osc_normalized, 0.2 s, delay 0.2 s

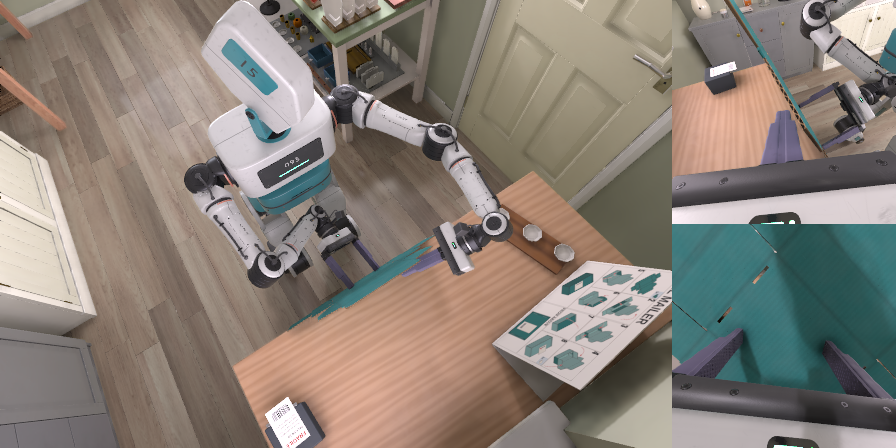R 461 24 810, 98 10 -15, 16 -81 56, 128. L 560 103 988, -22 -84 -50, -97 25 0, 0. Base. Camera 742 -133 1954, -39 14 -91, 53 84 -9

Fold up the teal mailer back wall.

[0.025, -0.001, -0.013, 0.020, 0.147, 0.041, -1.00, 0.012, 0.001, -0.008, 0.000, 0.000, 0.000, 1.00, 0.000, 0.000, 0.000]
